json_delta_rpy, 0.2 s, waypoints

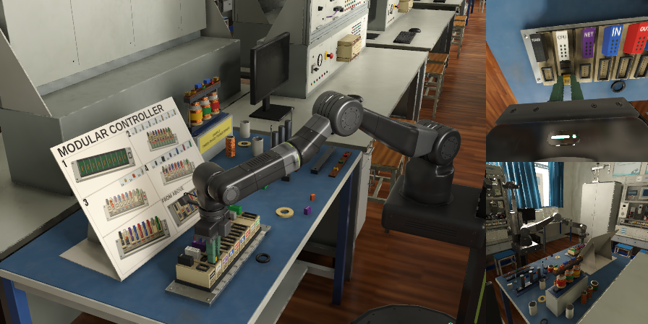R 505 599 86, 0 0 -100, 3 -100 0, 13. Base. Camera -96 1613 886, 41 -81 -41, -89 -45 -1

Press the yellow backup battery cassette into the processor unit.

{"arm": {"position": {"x": 0.1, "y": 0.5, "z": -0.2}, "rotation": {"roll": 0.0, "pitch": 0.1, "yaw": 0.0}, "grip": 0.25}}
